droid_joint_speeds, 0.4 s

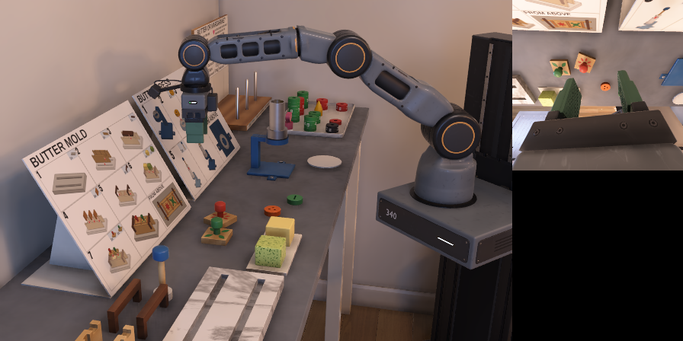R joints 30 48 47 0 85 6, 572 -300 1081, 0 0 -100, -59 -81 0, 56. Torso joints 514. Base. Camera 1234 971 1538, -51 -78 -36, -84 54 0

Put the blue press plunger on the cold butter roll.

[0.00, -0.02, 0.03, 0.00, -0.01, 0.00, 0.40, 0.000, 0.211, 0.022, 0.549]
